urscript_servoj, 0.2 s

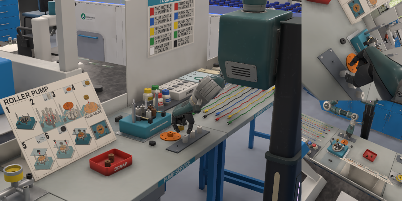R joints 42 41 -97 132 -1 -93 75, 336 -59 61, 6 -23 -97, 96 26 -1, 14, tips 15 26 124, 16 68 125, 7 43 74, -10 41 66, -21 39 59. Torso joints 786. Base. Camera -528 1342 768, 56 -76 -33, -81 -59 0
servoj([0.7404, 0.7094, -1.6923, 2.3021, -0.0143, -1.6211, 1.3019])
rq_move(217)
set_thumb([0.015, 0.026, 0.124])
set_index([0.016, 0.068, 0.125])
set_middle([0.007, 0.043, 0.074])
set_ring([-0.010, 0.041, 0.066])
set_little([-0.021, 0.039, 0.059])
set_torso([0.786])
set_base([0.000, 0.000, 0.0000])

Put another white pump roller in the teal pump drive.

servoj([0.7319, 0.7480, -1.7008, 2.3161, -0.0327, -1.6054, 1.3070])
set_thumb([0.015, 0.027, 0.124])
set_index([0.015, 0.067, 0.125])
set_little([-0.021, 0.040, 0.058])
set_torso([0.785])
set_base([0.000, 0.000, 0.0001])
